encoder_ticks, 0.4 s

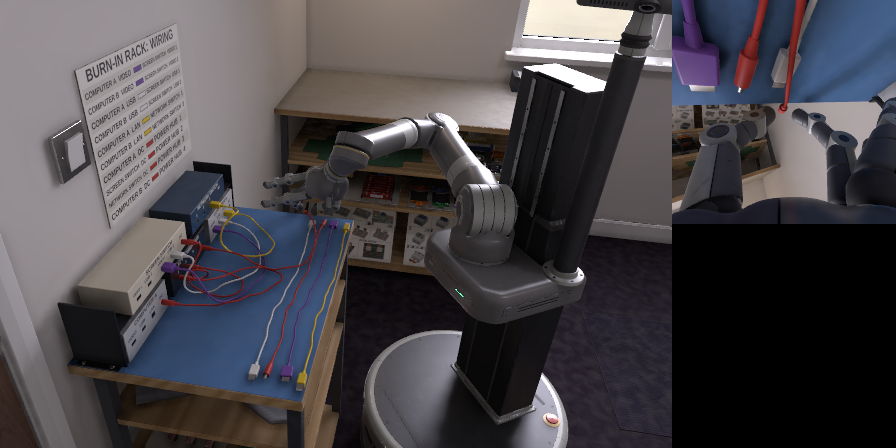R joints 110 87 107 140 -158 131 -6, 367 -356 15, 19 -54 -82, 92 -19 35, 22, tips 0 -24 176, 30 125 157, 0 21 178, -30 124 157. Torso joints 534. Base. Camera 811 855 756, -34 -78 -52, -92 38 3
3299,3037,3267,3641,251,3537,1983,22,0,-24,176,30,125,157,0,21,178,-30,124,157,534,0,0,2048

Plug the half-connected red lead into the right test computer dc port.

3299,3027,3245,3627,286,3499,1999,22,0,-24,175,30,125,157,0,21,178,-30,124,157,535,0,0,2048
